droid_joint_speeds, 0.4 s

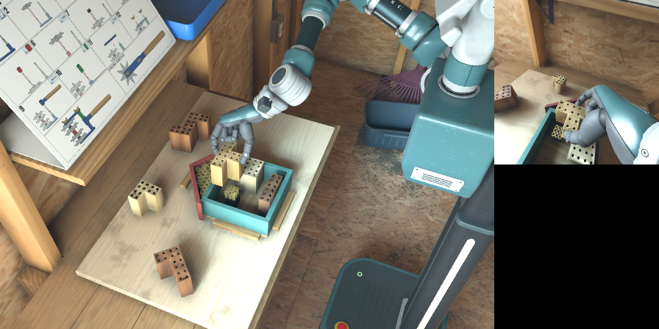R joints 112 15 -110 113 -123 56 -56, 487 168 173, 0 44 -90, 100 0 0, 35, tips 15 12 125, 16 79 125, 6 45 62, -10 43 56, -22 41 51. Torso joints 669. Base. Camera 116 899 1077, 27 -60 -75, -92 -40 -1

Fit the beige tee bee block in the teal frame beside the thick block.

[-0.10, -0.02, -0.05, 0.01, -0.15, 0.02, 0.10, 0.79, 0.004, 0.000, 0.001, 0.000, 0.000, 0.000, 0.000, 0.000, 0.000, 0.000, 0.000, 0.000, 0.000, 0.000, 0.000, 0.000, 0.000, 0.000, 0.000]
